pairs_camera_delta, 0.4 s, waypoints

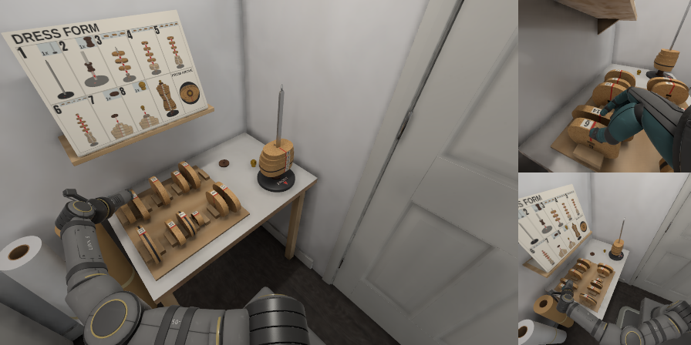R -455 93 808, -44 24 87, 74 -46 49, 16, tips 12 19 105, 13 59 106, 5 37 63. Base. Camera 719, 0 -74 -67

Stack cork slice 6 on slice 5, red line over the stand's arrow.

position x=-3 y=+7 z=+12 rotation rx=+0.0 ry=-0.6 rz=+0.4 grip=-1 thumb thumb_x=+0 thumb_y=+1 thumb_z=-1 index index_x=-1 index_y=+0 index_z=-1 middle middle_x=+0 middle_y=+0 middle_z=+0 | base forward=+0 left=+0 turn_left=+0.0
